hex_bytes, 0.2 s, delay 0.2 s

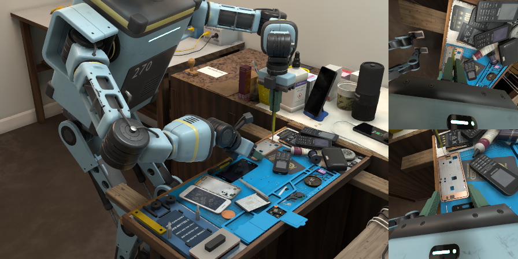R 178 753 1254, 55 64 54, 70 1 -71, 67. L 261 643 1352, 2 100 -2, 70 -3 -71, 6. Base. Camera 1535, 0 47 88, 100 0 0

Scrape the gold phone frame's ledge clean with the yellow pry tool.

8008008008008008007BF8057F870D800800800FFD800800800
